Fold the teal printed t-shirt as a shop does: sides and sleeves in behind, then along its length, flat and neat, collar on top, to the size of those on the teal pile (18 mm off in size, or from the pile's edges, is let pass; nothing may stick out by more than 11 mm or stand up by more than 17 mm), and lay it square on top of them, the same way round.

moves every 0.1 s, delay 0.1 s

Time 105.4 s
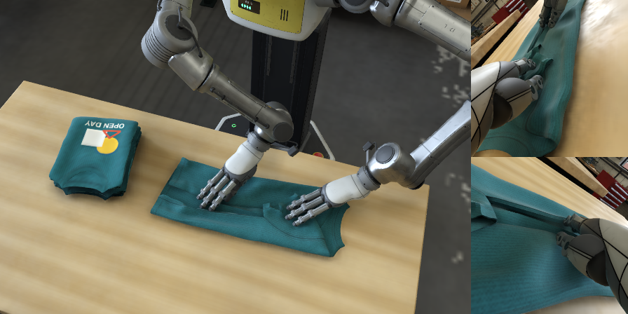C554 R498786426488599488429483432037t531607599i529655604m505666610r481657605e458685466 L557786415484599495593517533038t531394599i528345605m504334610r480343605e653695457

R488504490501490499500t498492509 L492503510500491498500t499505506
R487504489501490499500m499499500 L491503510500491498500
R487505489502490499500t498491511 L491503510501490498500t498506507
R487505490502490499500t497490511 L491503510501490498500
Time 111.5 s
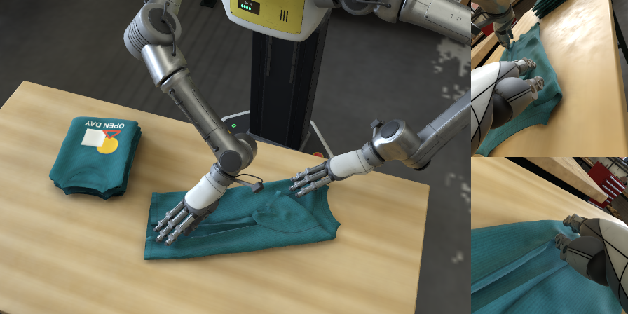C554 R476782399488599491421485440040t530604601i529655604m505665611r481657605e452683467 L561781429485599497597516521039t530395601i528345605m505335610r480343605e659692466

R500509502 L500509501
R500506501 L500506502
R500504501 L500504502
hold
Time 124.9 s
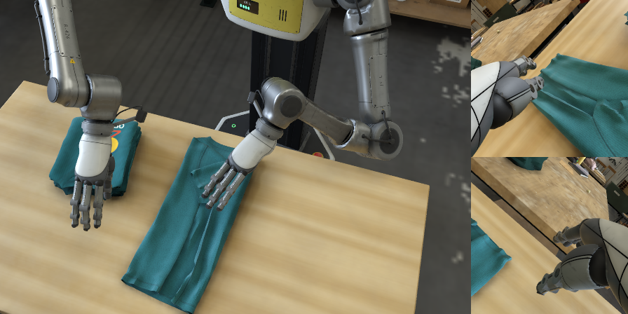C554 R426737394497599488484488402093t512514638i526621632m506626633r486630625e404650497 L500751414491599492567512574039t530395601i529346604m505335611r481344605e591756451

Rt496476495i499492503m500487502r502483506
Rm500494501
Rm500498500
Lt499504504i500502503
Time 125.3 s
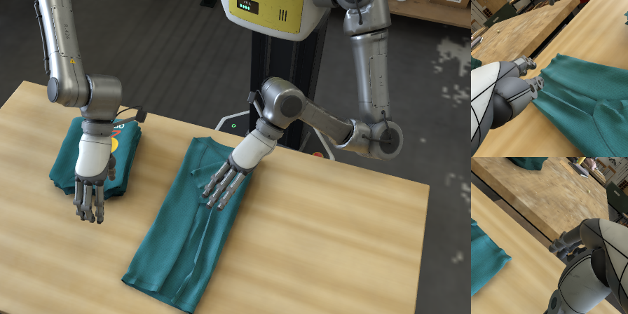C554 R426737394497599488484488402104t509491633i525613635m507613635r488613631e404650497 L500751414491599492567512574039t530395601i529346604m505335611r481344605e592756451

Lt494526522i499510512m500508508r501503504
Lt487562535i497525522m501526519r503512512
Lt482595527i496534524m502539520r506529521
Lt486582511i498524515m502539514r506533519
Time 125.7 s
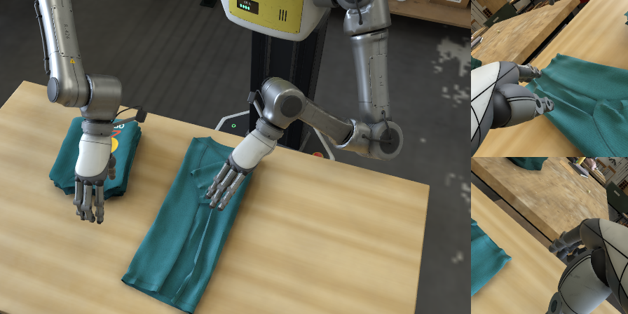C554 R426737394497599488484488402104t509490633i525613635m507613635r488613631e404650497 L500751414491599492567512574073t517455636i526370627m506361629r484358619e592756451

Li499517508m501525506r504526512
Lt496524495m500512502r502515505
hold
hold
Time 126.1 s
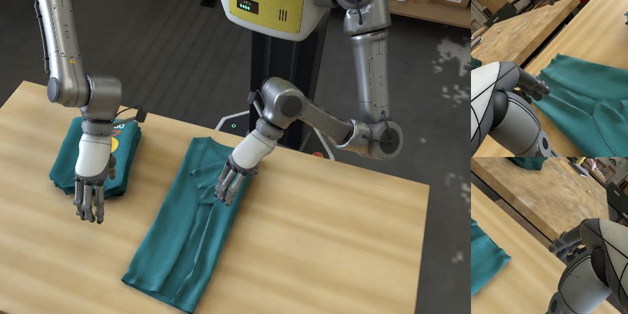C554 R426737394497599488484488402104t509490633i525613635m507613635r488613631e404650497 L500751414491599492567512574103t509508634i525387634m507387635r489386631e592756451

B502497506
B507491521
B513485536
B516483542
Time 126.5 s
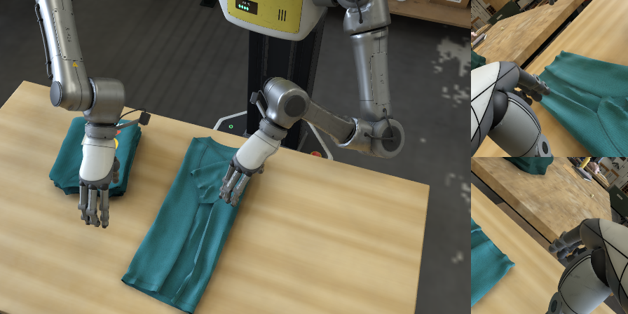C554 R432736387498599488490487401104t509490633i525613635m507613635r488613631e403650489 L505751411491599491562512577103t509510633i525387634m507387635r489387631e593756453

B514485537
B507491522
hold
hold
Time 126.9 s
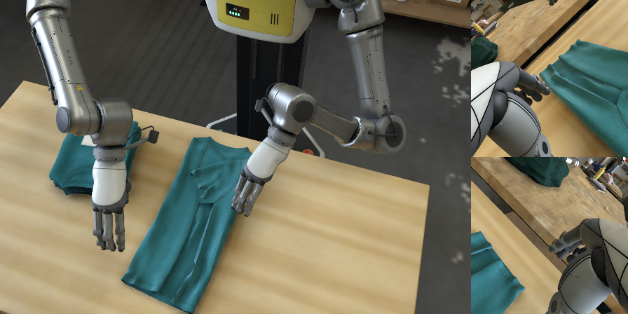C554 R438737378499599488497488401104t509490633i525613635m507613635r488613631e403650479 L509751408492599491557512582103t509510633i525387634m507387635r489387631e595756457

hold
hold
hold
hold
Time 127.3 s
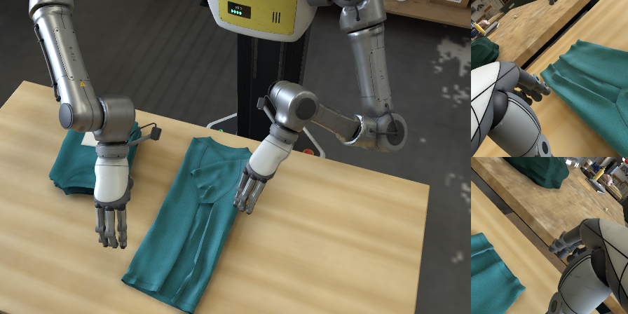C554 R438737378498599488497488401104t509490633i525613635m507613635r488613631e403650479 L509751408492599491557512582103t509510633i525387634m507387635r489387631e595756457

hold
hold
hold
hold
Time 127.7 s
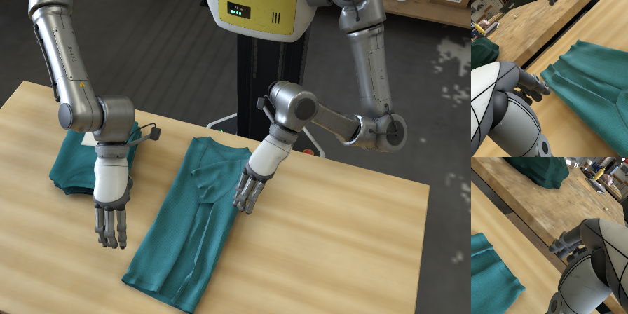C554 R438737379498599488497487401104t509490633i525613635m507613635r488613631e403650479 L510751408492599491557512581103t509510633i525387634m507387635r489387631e595756457

R502500501500500499500
R506499502500502495500
R513499502500504490500
R522499502500507484500e499508498
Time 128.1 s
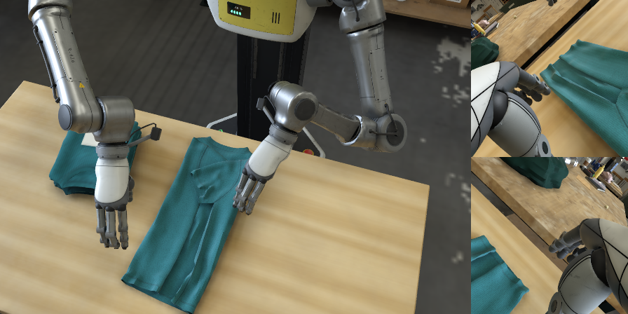C554 R441737379506599488493488401104t509490633i525613635m507613635r488613631e402651479 L509751408492599491557512581103t509510633i525387634m507387635r489387631e595756457

R530499502501510477500e499510497
R536496502502513470500e497514497
R540491501503517464500e495517498
R541485499505520458500e493521499
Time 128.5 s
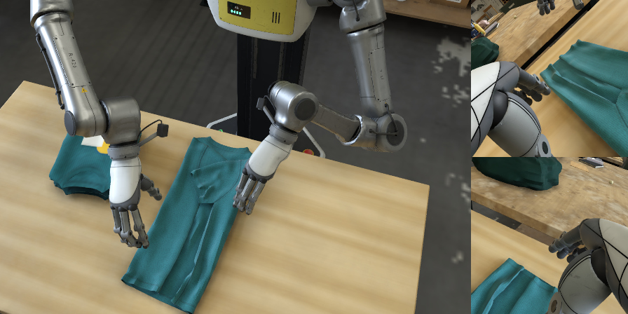C554 R458735379544589486470500405104t509490633i525613635m507613635r488613631e402655478 L509751408492599491557512581103t509510633i525387634m507387635r489387631e595756457

R541479497507522452500e493522499
R537472493509526448500e492524500
R530467490512529443500e492526500
R519463487514531439500e491529501
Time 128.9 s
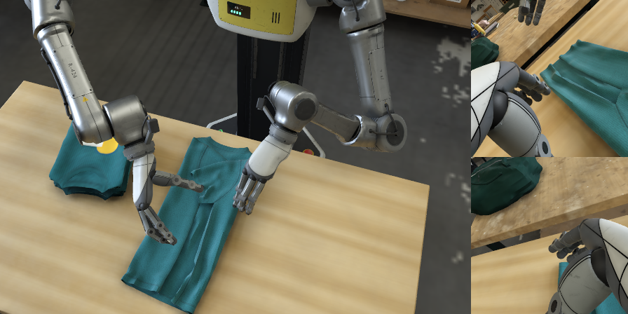C554 R475722375587540469453545424104t509490633i525613635m507613635r488613631e399662478 L509751408492599491557512581103t509510633i525387634m507387635r489387631e595756457

R506462483517532436500e489532503
R491465480520534432500
R476472479522536430500
R464482480523536429500e492534504 Le500500499
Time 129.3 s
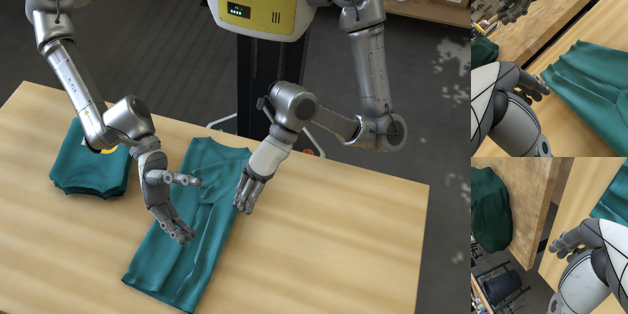C554 R472704364565474428495593463104t509490633i525613635m507613635r488613631e395672479 L509751408492599491557512581103t509510633i525387634m507387635r489387631e595756457

R455494482524536428500e492533505
R450506485524536428500e494532505
R449517490524536428500e496529503
R453525496523537430500e497524505
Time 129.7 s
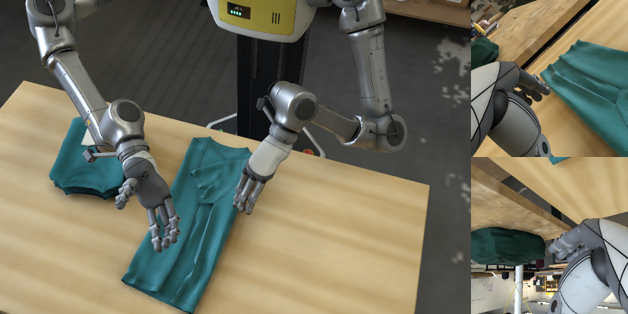C554 R448706356485481403573564476104t509490633i525613635m507613635r488613631e392683482 L509751408492599491557512581103t509510633i525387634m507387635r489387631e595756456

R460530502522536433500e499519502
R468533507521536436500e500517502
R477533510519535441500e502513499
R486530511518534446500e504508497
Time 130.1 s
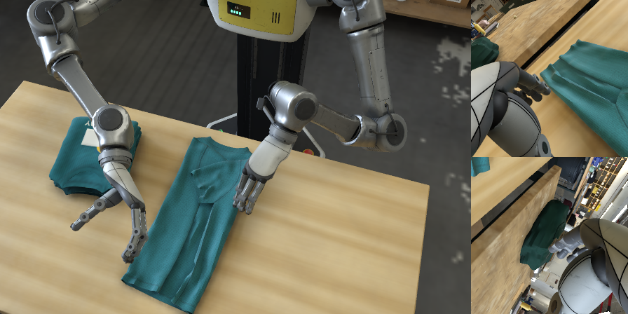C554 R432723358450547427581496441104t509490633i525613635m507613635r488613631e391690483 L509751408492599491557512581103t509510633i525387634m507387635r489387631e595755457

R493528513517534451500e505505496
R499524514515532456500e505502495
R503520514514530461500e505501495
R506515514513528466500e506501494
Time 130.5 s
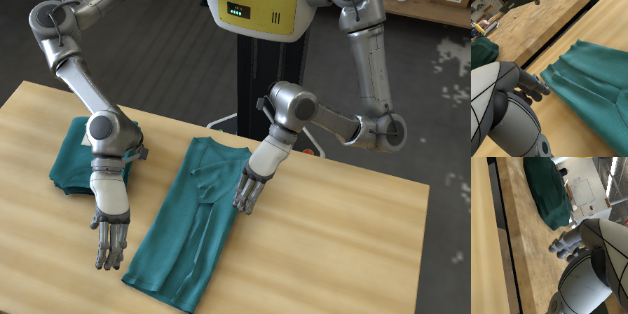C554 R432736365471589464532474409104t509490633i525613635m507613635r488613631e392691482 L509751408492599491557512581103t509510633i525387634m507387635r489387631e595756456

R507513514512526471500e506501494
R508511513511523476500e505501496
R508509511510519480500e505501496
R507507509508515484500e505501495
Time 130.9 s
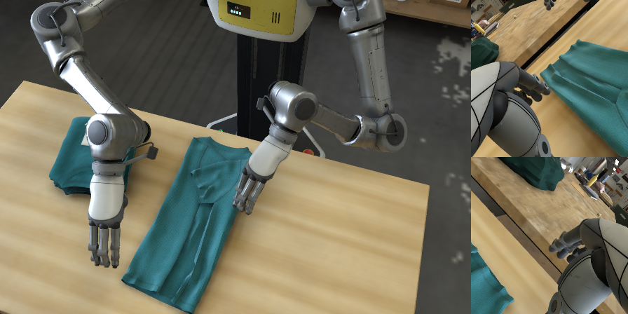C554 R436742371500599486490486402104t509490633i525613635m507613635r488613631e394692481 L509751408492599491557512581103t509510633i525387634m507387635r489387631e595756457

R505504507506512489500e504498496
R504502506504508493500
R502500504502504497500
hold
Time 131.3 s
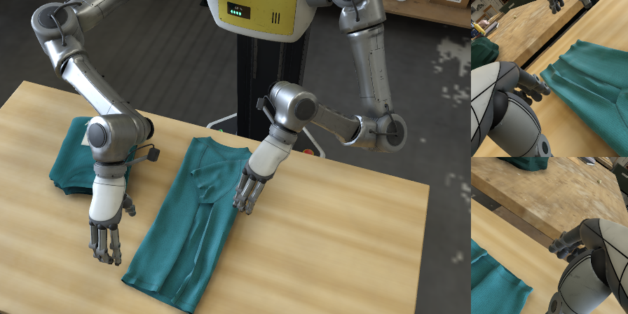C554 R438744373510599492476495403104t509490633i525613635m507613635r488613631e394691481 L509751408492599491557512581103t509510633i525387634m507387635r489387631e595756456

R501499501500500500500
hold
R500499501
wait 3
R499499501
hold
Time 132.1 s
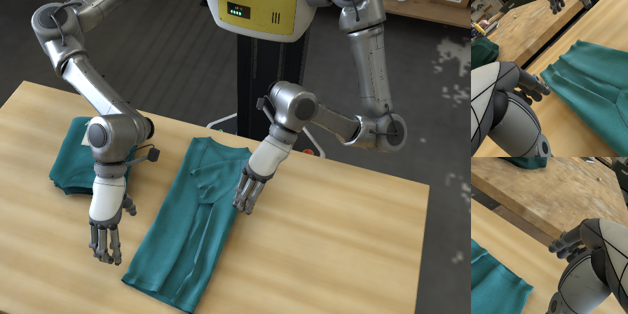C554 R438744373510599492476495403104t509490633i525613635m507613635r488613631e394691481 L509751408492599491557512581103t509510633i525387634m507387635r489387631e595756456

hold
R501499500t500503501i500497501m500499500r500499500 L498499498t500497501i500503501m500501500r500502500
Rt501507501i500493501m500495500r500495500 L496499495t501493501i500507501m500505500r500505500
R500499500t502510501i500490501m500492500r500492500 L493499491501500500500t502490501i500510501m500508501r500508500
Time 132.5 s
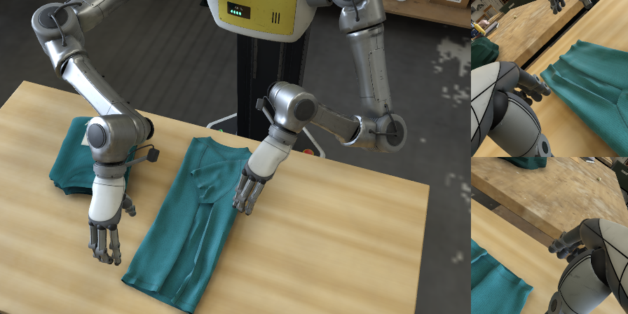C554 R438744373510599492476495403100t509493634i525609636m507611635r488611631e394691480 L509751407492599491557512582100t509507634i525391636m507389635r489389631e594755456

R500499500t502511500i500490500m500490500r500490500 L491499488t502490500i500510500m500510500r500510500
R500499499500499500500t502510500i500490500m500490501r500490500 L489499484501499501500t502490500i500510500m500510500r500510500
R500500499t502510500i500490500m500490500r500490500 L487499481501499501500t502490500i500510500m500511500r500510500
R500501499501499500500t502510500i500490500m500490500r500490500 L484500477501499500500t502490500i500510500m500511500r500510500
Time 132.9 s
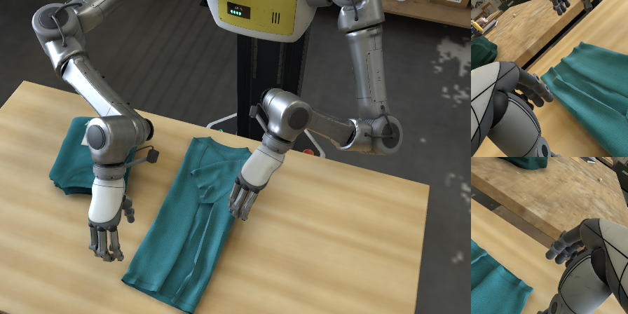C554 R438744372510599492476495403073t511507634i524595636m507598636r488598631e395691480 L504751400491599493556510582073t511493634i525405636m506402635r489402631e590753452

R501502498t502510500i500490500m500489500r500490500 L482500474501499501500t502490500i500510500m500511500r500511500
R501503497t502510500i500490500m500489500r500489500 L481500473502499501500t502490500i500510500m500510500r500511500
R501503498500499500500t502509500i500490500m500489500r500489500 L481501473502499501500t502491500i500511500m500510500r500511500
R501504498t501507500i500495500m500495500r500495500 L481501473501499501500t501493500i500505500m500505500r500505500
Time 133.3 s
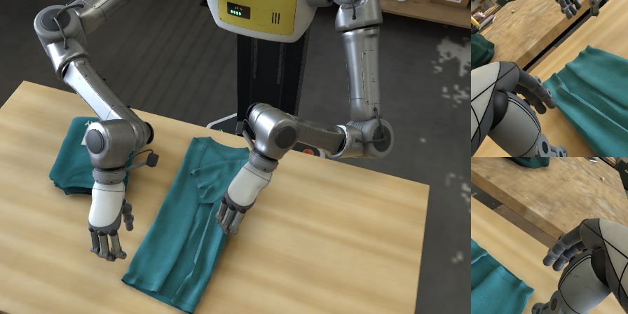C554 R438746371511599493478496403047t514520634i524582636m506584635r488584631e396692479 L496752388491600497555508583047t513481634i525418636m506416635r489416631e581749446

R501505498500499499500t500502500i500496500m500495500r500495500 L482502474501499501500t500498500i500504500m500505500r500505500
R501507498t500498500m500499500r500496500 L481502473502499501500t500498500m500504500
R501508498501499500500t500507499i500493499m500497499r500497500 L481503473502499501500t500493499i499507499
R501509498t500501500i500499500m500498500 L482504473502499501500t500500501i500501500m500501500
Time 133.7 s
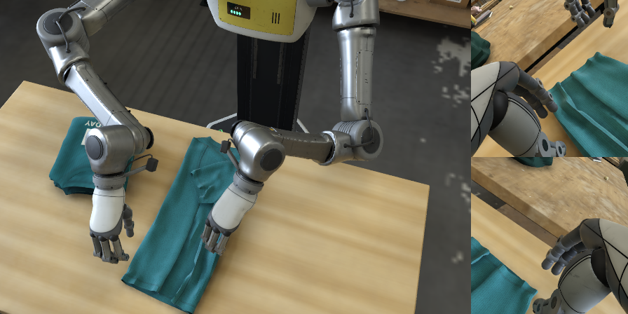C554 R438749369511599495479497402039t514523634i524576636m506580635r489578631e398694478 L487753376490600501554505584037t514476634i525424636m506422635r489421631e572743440

R501510497500499500500t500502500i500499500 L482506474502498501500t500501500i500499500m500501500
R502512497500499500500t500498500i500503500 L482506474502498501500
R501514498501499500500t500499500 L481508474501499501500
R502518498 L483512476500499501500
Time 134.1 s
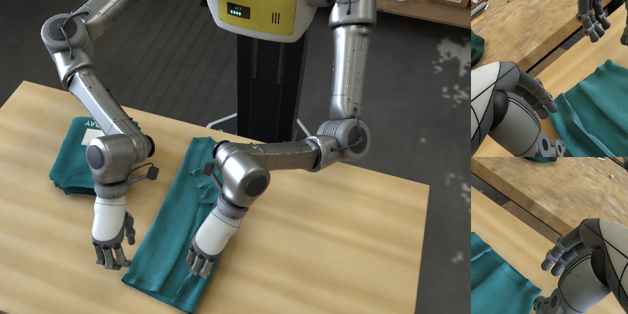C554 R439755368512599496480498402037t514524634i524577635m506578635r489578631e400697477 L479757364490599505552501585037t514477634i525423636m506423635r489421631e562737436

R502522498 L485516479500499501500
R502523499e509512496 L489519484
R501521499 L492520489
R502518500 L494518492
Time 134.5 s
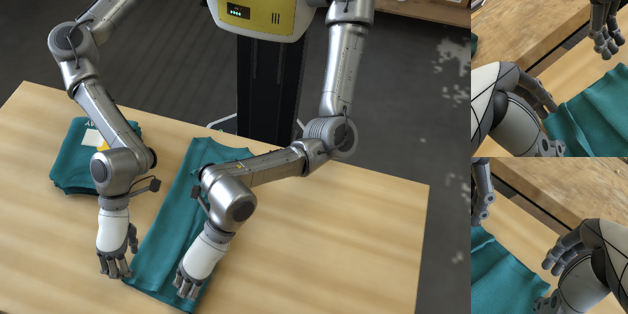C554 R439764366512599496481499402038t514524634i524578635m506578635r489578631e403701475 L474765356489599506552501586038t514477634i525423636m506423635r489421631e555734435

R502516501 L496515495
R501512501 L497511497
R501508500 L499508498
L500503499
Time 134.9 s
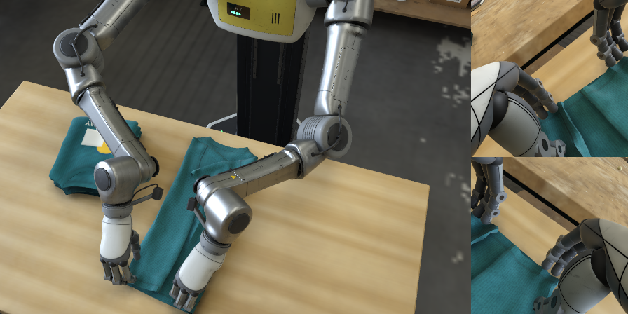C554 R439770366512599496481498402038t514524634i524578635m506578635r489578631e405705475 L472770354489599505552501586038t514477634i525423636m506423635r489421631e552734436

hold
hold
R500499502
L500500501
R500502501 L500502501
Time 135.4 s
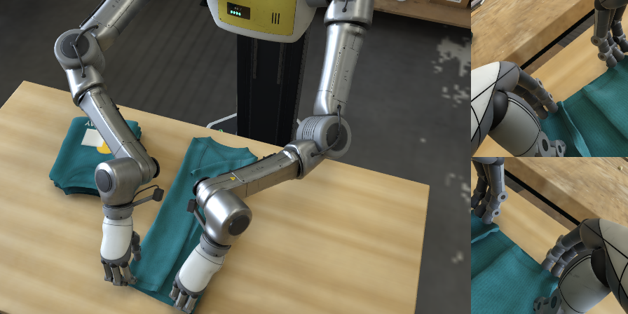C554 R439771366512599496481498402038t514524634i524578635m506578635r489578631e405705475 L472771354489599505552502586038t514477634i525423636m506423635r489421631e552734436

R500504501 L500505502
R501505501 L501507502
R501504501 L500506502
R500503501 L500505501
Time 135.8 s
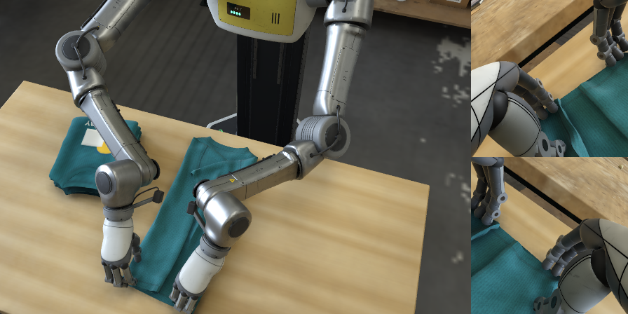C554 R439773366512599496480498402038t514524634i524578635m506578635r489578631e405707475 L472774354489599505552502586038t514477634i525423636m506423635r489421631e551735437

R500501501 L500505501
R501500501 L500505502
R501501501 L500504502m500499500
R501502501 L501505501t500499500
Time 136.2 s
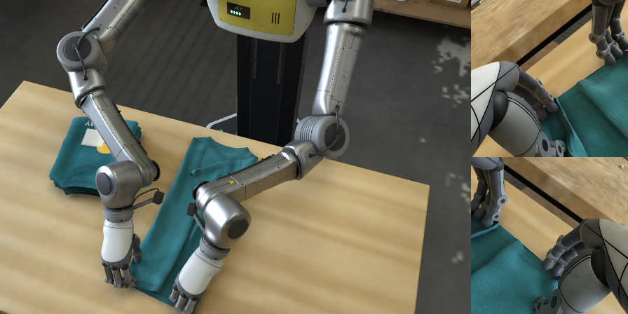C554 R439774366512599496481498402038t514524634i524578635m506578635r489578631e406708475 L472775354489599504552502586037t514477634i525423636m506423635r489421631e551736437

R501503501 L501504501
R501503501 Lr499501501
R501503500 Lm500498501
R501503501
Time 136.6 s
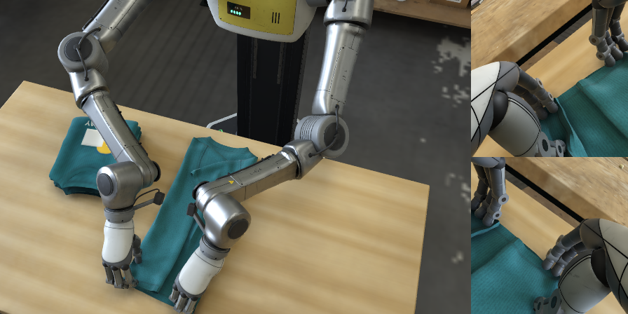C554 R439775366511599496481498402038t514524634i524578635m506577635r489578631e406708475 L472775354489599504552502586037t514477634i525423636m506423635r488422632e551735437

Lt500499501
R500503501
Ri501500500 Lm501498502
Lt500499500r501500499
L501504501500500501500
Rt500501501
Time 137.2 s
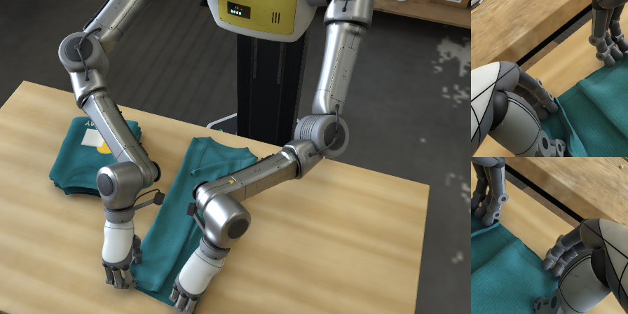C554 R439775366511599496481498402038t514523634i525578635m506577635r489578631e406708475 L472775354489599504552502586037t514476635i525423636m507423636r489422631e551736437

Rm500501501
Ri500498500m500499501r500499500 L500504501t501497500i500502500m500502500r500501500
Rt501504500i500495500m500496501r500495500 Lt501494500i500505500m500506500r500504500
R501504501t501507499m500495500 Li500506500
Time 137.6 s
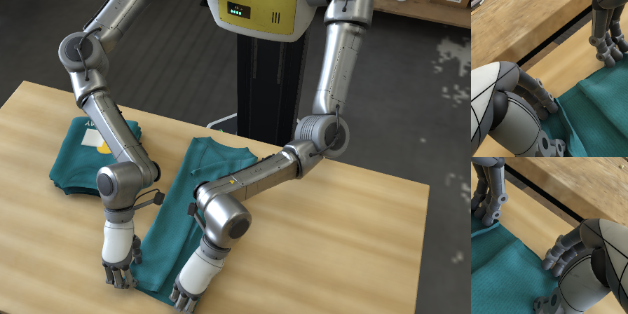C554 R439774366512599496481498402035t514524635i525575635m506576635r489577631e406708475 L472775354488599504552503586033t514475635i525425636m507425635r489423631e551736437

Ri499495500m500495500r500495500 L501503501t501494500i500506500m500505500r500504500
Rt501506500i499495500m500495500r500495500 Lt501494500i500506500m500505500r500504500
R500503502i500495500r500495500 Lt501494500i500506500m500505500r500504500
Rt501504500i500495500m500496501r500495500 Lt501493500i500506500m500505500r500504500
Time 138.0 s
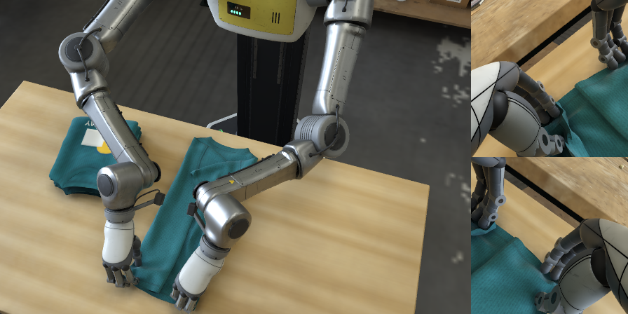C554 R440775366511599496481498402023t515530635i525569635m506570635r489570631e406708475 L472775354488599504552502585021t515470635i525432636m507432635r489429631e551736437

Rt501505500i500495500m500496501r500495500 Lt501493500i500506500m500505500r500504500
Rt501506500i500495500m500496501r500495500 L501504501t501493499i500506500m500505500r499504500
Rt501505500i500494500m500495500r500495500 Lt501492499i500507499m500505500r499504500
R500504501t501506500i500494500m500495500r500495500 Lt501492499i500507499m499505500r500504500
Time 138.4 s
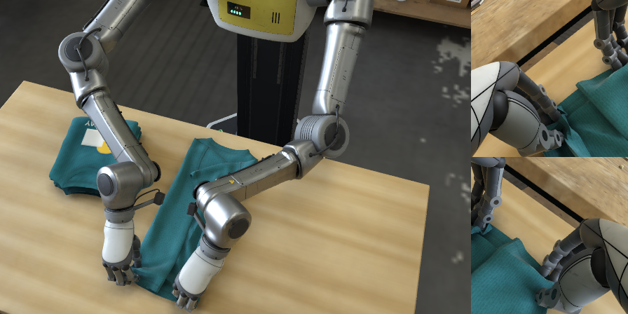C554 R440774366512599496481498402013t516535635i525563636m507565635r489563631e406708475 L472775354488599504552503585010t516464635i525440636m507437635r488434631e551736437

Rt501507499i500494499m500495500r500495500 Lt500498500i500506500m499505500r500504500
Rt501507499i500493499m500496500r500495500 Lt500499499i500506500m500501500r500505500
Rt501504499m500495500r500495500 Li499507498r500505500
Rt500502499i500494499m500501500r500495500 L502504501t502481494i497509496m500505498r500507500
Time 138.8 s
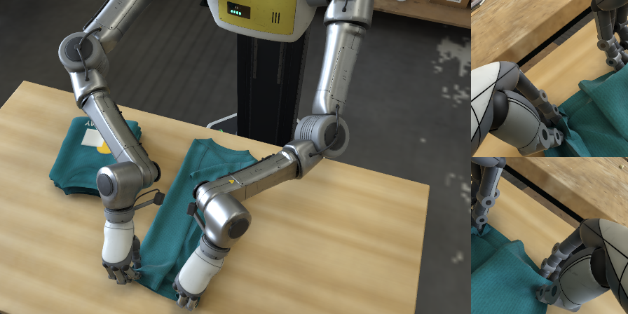C554 R439774366512599496481498402006t516537635i526558636m507560635r489557631e406708475 L471775354488599504552503585007t516465635i526445636m507438636r489439631e551736437

R500503502i499494499m500501500r500495500 Lt504466487i496516492m499510496r500508500
Ri499494499r500496500 Lt506456478i495521488m499513494r500507500
Rt502518495i497492497m500496499r500498500 Lt506459479i493522489r500504500
Rt504532487i496485492m499491497 Lt505460479i492520490
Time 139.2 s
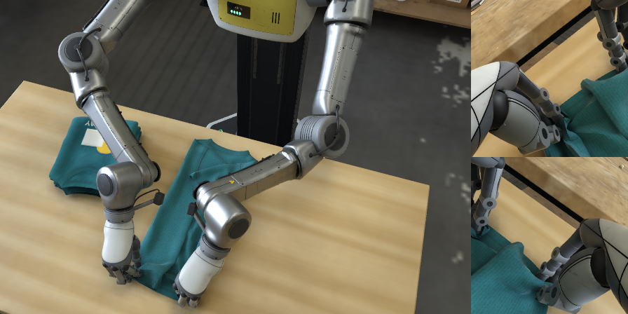C554 R439774366512599496481498402004t516537635i525555636m507561635r489552632e406708475 L472775354488599504552503585001t517460634i526444636m506441634r489448631e551736437

Rt506542479i494479488m499488495 Lt505460479i493523489
R500504501t505541479 Lt505460479i493524488m499511495r500501500
Rt505540479 L501504500t505460479
Rt505540479m499488495r500499500 Lt505460479
R500503501t505540479i493477489 Lt505459479i493524488m500511495
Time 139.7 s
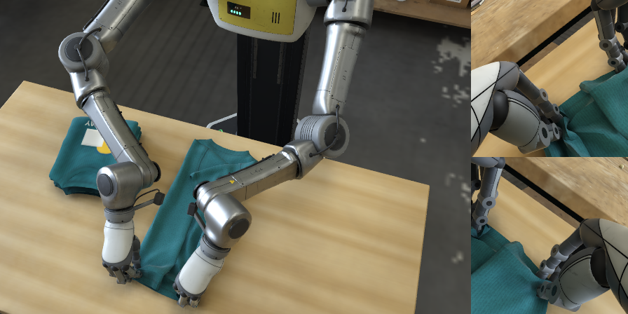C554 R440774366512599496481498402001t517540634i527556636m506560635r489552632e406708475 L471775354488599504552503585000t517459634i526444636m506442634r488449631e551736437

Rt505540479 Lt505459479
R500504501t505540479i493476488m500488494 Lt506459479
Rt505540479i493475488 Lt506459479i493525488
Rt505540479 L502503500t506459478m500512494
Rt505540479 Lt506459478
Rt505540479 L501504501t506459478i493525487
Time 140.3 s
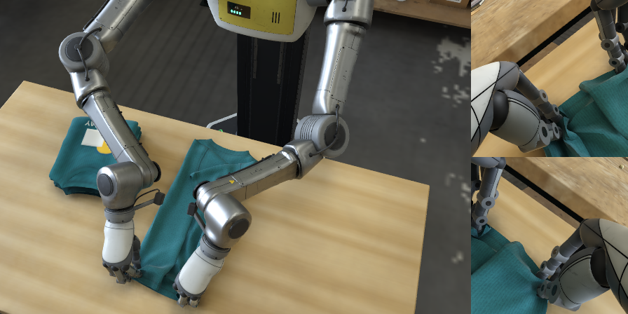C554 R440774366512599496481498402001t517540634i526556636m505559635r489551632e406708475 L472775354488599504552503585000t517459635i526444636m507442635r488449631e551736437

R500503502t505541479 Lt506458478
Rt505541479 Lt506458478
Rt505541479 Lt506458478
Rt505541478m500487494 Lt506458478
R500504501t505541478 L502503500t506458478
Rt505541478 Lt506459478
Rt506541478 Lt506459478
Rt506541478 Lt506459478
Rt506541478 Lt506458478
Rt506541478 Lt506458478
Rt506541478 Lt506459478
R500503501t506541478 L501503501t506459478
R500501502t506541478 L501501501t506458478
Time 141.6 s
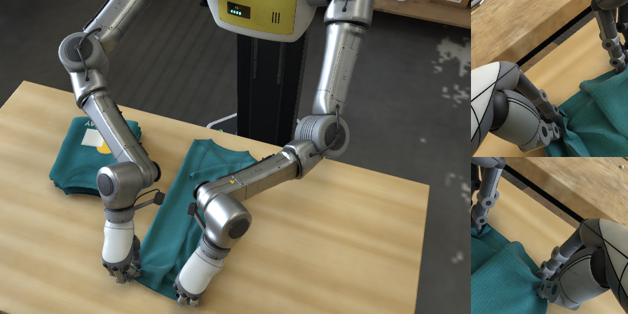C554 R440774366512599496481498402001t517541634i526556636m505559635r489551632e406708475 L472775354488599504552503585000t517459635i526444636m508442635r489449631e551736437

R500498502t506541478 L501498501501500499500t506458478
R500494502t506541478 L501494501t506459478i493526487
R501489502t506541478 L502489501t506459478
R501484503t506541478i493474487 L502484503t506459478
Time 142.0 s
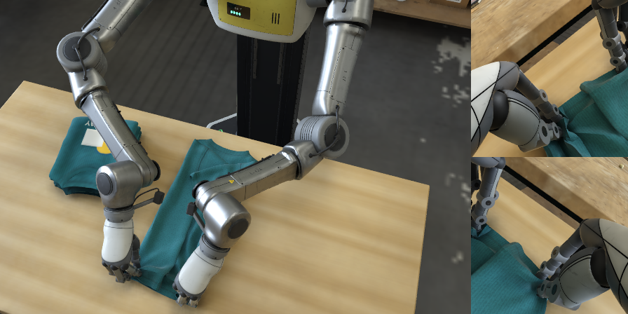C554 R440772366512599496481498402001t517541634i526556636m505559635r489551632e405707476 L472773354489599505552501586000t517459635i526444636m508442635r489449631e551735437

R501481504t505541478 L502481504t506459478
R502478505499500500500t505541478 L502478506499500500500t506459478
R503477507t505540479 L502476507t506459478
R503477509499500501500t505540479 L503477508499500501500t506459478
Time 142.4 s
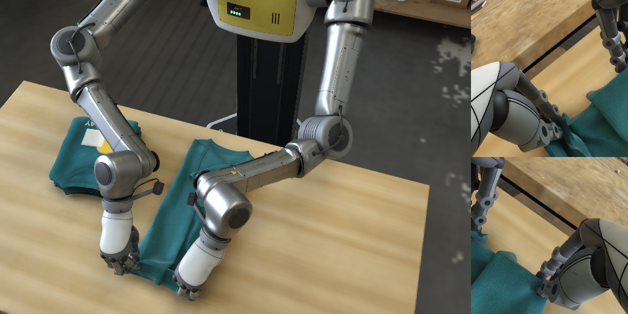C554 R440764368512599495480497402000t517541634i525557637m505559635r489551632e401703477 L472764356489599504552502586000t517459635i526444636m508442635r489449631e553734436

R504477509498500501500t505540479e493488503 L504477509498500501500t506459478
R504477510498500500500t505540479 L505478511498499501500t506459478
R505478512498500500500t505540479 L505478512499499501500t506459478
R505480514498500500500t505540479 L505480513499500501500t506459478
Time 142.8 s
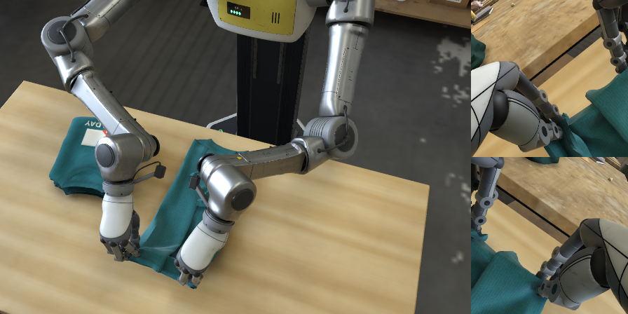C554 R442754372511599491480494402000t517542634i525557637m505559635r489551632e397698480 L474755360487599501551506586000t517459635i526444636m508442635r489449631e557735436

R506480514498500500500t505540479 L505480514498500501500t506459478
R505481515498500501500t505540479 L506481515498500501500t506459478
R507482516498500501500t505540479 L506481516498500501500t506459478
R506483517497500500500t505540479 L507482517498500502500t506459478
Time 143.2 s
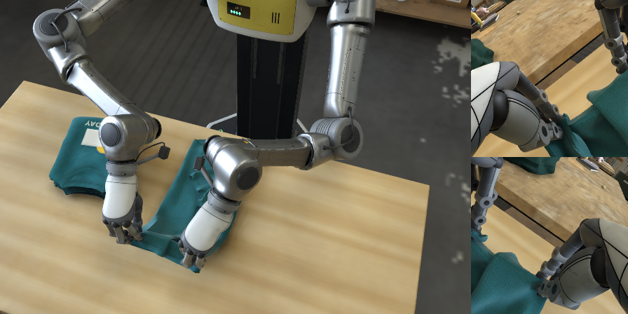C554 R444746378510599488480490403000t517542634i525557637m505559635r489551632e392696483 L476746366485599498550510586000t517459635i526444636m508442635r489449631e561737437

R507483518497500500500t505540479 L507483518497499502500t506459478
R507484518497500501500t505540479e492493507 L507484518497499501500t506459478
R508485519497500501500t505540479 L507485519498500501500t506459478
R508486519497500501500t505540479 L508487519498500502500t506459478
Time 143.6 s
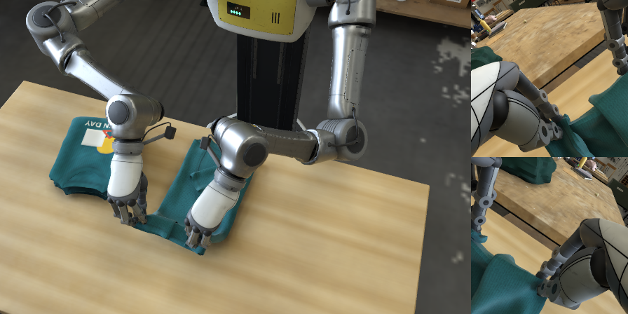C554 R446739385509598482480484403000t517542634i525558637m505559635r489551632e388694487 L479740373482598493549515586000t517459635i526444636m508442635r489449631e564740438

R508488520498500501500t505540479 L508487520498500502500t506459478
R507490519498500500500t505540479 L507489519498500501500t506459478
R506491517497500500500t505540479 L506491517498499501500t506459478e507503502
R505493514t505540479 L505493514498499501500t506459478e506503502
